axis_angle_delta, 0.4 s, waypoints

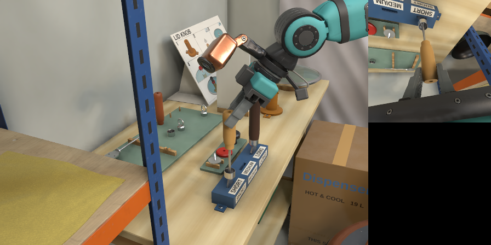R 420 348 209, 44 41 -80, -69 72 0, 28. Camera -19 897 545, 66 -61 -44, -70 -71 -6

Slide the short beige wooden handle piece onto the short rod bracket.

position: 0.0 0.0 -6.7; gripper: 0.0
